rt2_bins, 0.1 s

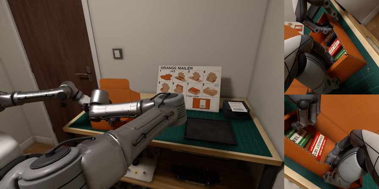R 637 -20 911, 1 0 -100, 100 5 1, 18, tips 16 33 134, 25 68 135, 6 67 135, -11 68 131. L 685 123 909, 31 2 -95, -9 100 -1, 21, tips 16 -33 133, 25 -70 135, 6 -71 135, -11 -72 131. Base. Camera -43 -444 1419, 86 30 -41, 29 -95 -7

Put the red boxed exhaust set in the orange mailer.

0 128 128 128 128 128 128 211 128 128 128 128 128 128 128 128 128 128 128 128 129 128 127 128 128 128 191 128 128 128 128 128 128 128 128 128 128 128 128 128 128 128
